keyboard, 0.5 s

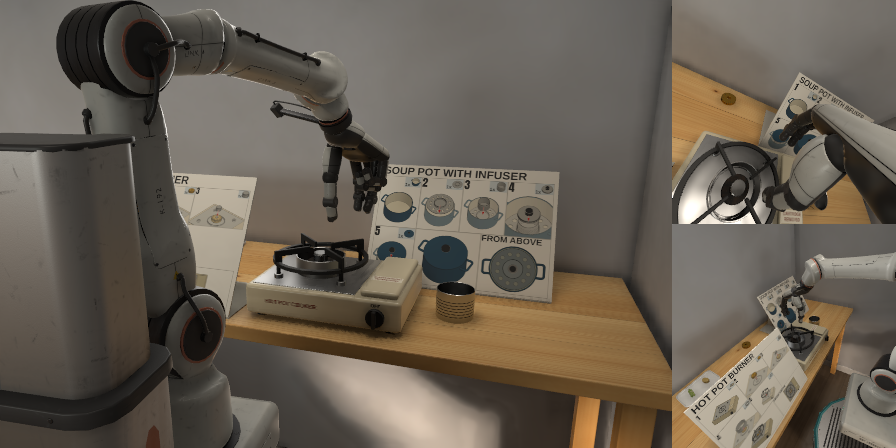R 26 246 1094, -1 100 -1, 58 2 81, 92, tips 22 10 177, 34 123 178, 9 123 178, -14 57 94, -31 55 85. Base. Camera 451, 0 25 97, 100 0 0

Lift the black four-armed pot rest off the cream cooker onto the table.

> a1 f18 s1 k8 e24 j9
